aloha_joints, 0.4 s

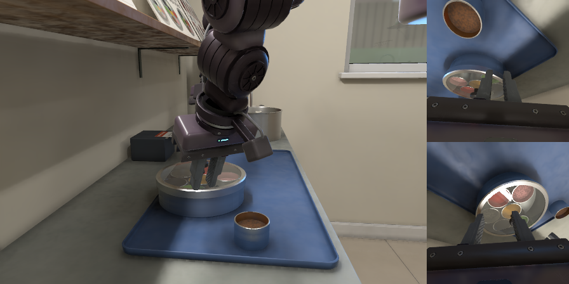R joints 81 33 -105 85 -50 4 90, 529 -69 128, 7 35 -93, -79 59 16, 46. L joints 85 51 -121 100 -27 -2 77, 501 157 104, 25 -40 -88, 84 55 -1, 17. Torso joints 845. Base. Camera 423 607 280, 13 -96 -24, -99 -13 -1
[1.483, 0.891, -2.120, 1.739, -0.479, -0.043, 1.351, 0.16, 1.411, 0.569, -1.837, 1.476, -0.878, 0.065, 1.570, 0.42, 0.845, 0.000, 0.000, 0.000]

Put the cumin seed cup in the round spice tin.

[1.504, 0.878, -2.109, 1.859, -0.655, -0.232, 1.674, 0.16, 1.433, 0.336, -1.816, 1.342, -1.081, -0.020, 1.861, 0.42, 0.846, 0.000, 0.000, 0.000]
